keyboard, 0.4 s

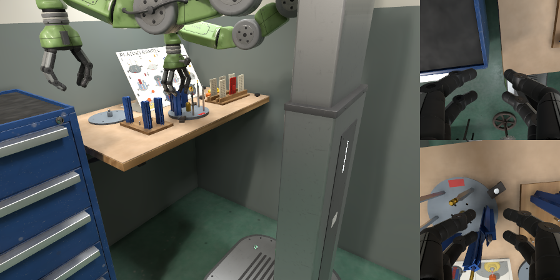R -144 260 1118, 1 100 -2, -69 -1 -72, 37, tips 18 -27 147, 18 26 146, -18 27 147, -18 -27 146. L -389 142 756, 0 100 0, 74 0 67, 37, tips 18 27 147, 18 -26 146, -18 -26 146, -18 26 146. Base. Camera 1179, -2 40 92, 100 4 0

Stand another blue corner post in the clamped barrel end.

R> a6 r29 s10 L> x1
